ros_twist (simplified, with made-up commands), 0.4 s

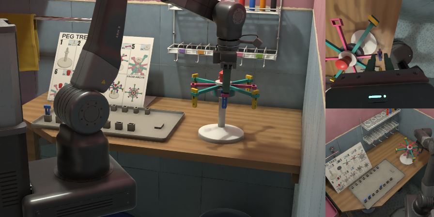R 531 11 202, 1 2 -100, -51 -86 -2, 24. Base. Camera -300 -1207 609, 43 85 -31, 90 -45 1

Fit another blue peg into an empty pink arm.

twist: {linear: {x: -0.097, y: 0.107, z: 0.060}, angular: {x: 0.00, y: 0.00, z: -0.03}}
gripper: {position: 0.024}
cmd_vel: {linear: {x: 0.000, y: 0.000}, angular: {z: 0.000}}
